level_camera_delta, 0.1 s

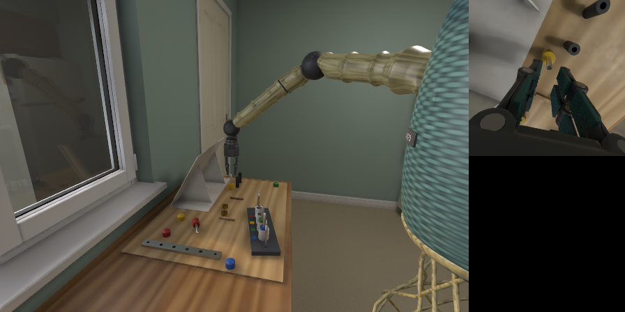R -11 433 1189, 0 100 0, 100 0 -2, 25. Base. Camera 563, 0 28 96, 100 -1 0

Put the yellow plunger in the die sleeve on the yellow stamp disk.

R500511499
